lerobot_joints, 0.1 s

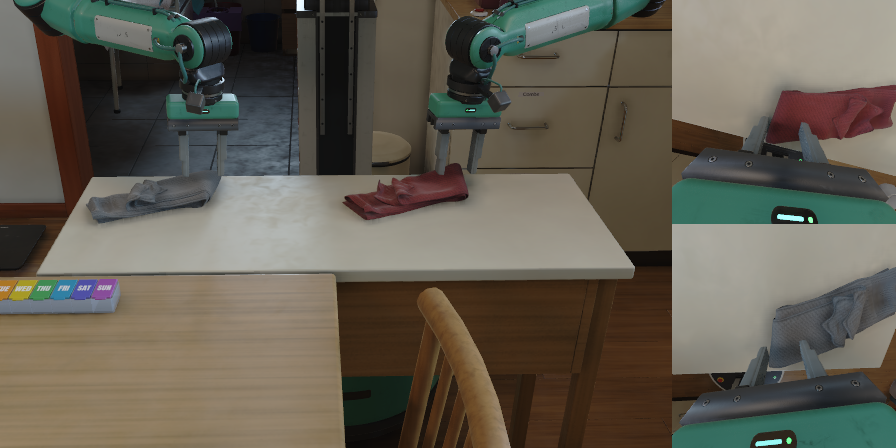R joints 32 45 -58 111 47 -92 44, 472 -244 846, 1 -6 -100, 18 -98 7, 46. L joints 48 44 -79 110 56 -79 74, 473 180 845, 2 -6 -100, 17 -98 6, 46. Torso joints 753. Base. Camera 1650 -74 1377, -88 4 -48, 4 100 1
{"right_j1.pos": 32.3, "right_j2.pos": 45.1, "right_j3.pos": -58.3, "right_j4.pos": 110.5, "right_j5.pos": 47.4, "right_j6.pos": -92.2, "right_j7.pos": 43.7, "right_grip.pos": 42, "left_j1.pos": 47.8, "left_j2.pos": 44.4, "left_j3.pos": -78.6, "left_j4.pos": 109.8, "left_j5.pos": 56.0, "left_j6.pos": -78.7, "left_j7.pos": 74.4, "left_grip.pos": 42, "t1.pos": 753.3, "forward.pos": 0.0, "left.pos": 0.0, "turn_left.pos": 0.0}

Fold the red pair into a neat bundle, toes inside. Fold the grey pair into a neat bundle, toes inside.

{"right_j1.pos": 31.9, "right_j2.pos": 44.8, "right_j3.pos": -58.6, "right_j4.pos": 109.7, "right_j5.pos": 46.8, "right_j6.pos": -91.4, "right_j7.pos": 43.5, "right_grip.pos": 42, "left_j1.pos": 47.3, "left_j2.pos": 44.1, "left_j3.pos": -78.9, "left_j4.pos": 109.0, "left_j5.pos": 55.5, "left_j6.pos": -78.0, "left_j7.pos": 74.0, "left_grip.pos": 42, "t1.pos": 753.1, "forward.pos": 0.0, "left.pos": -0.1, "turn_left.pos": 0.0}
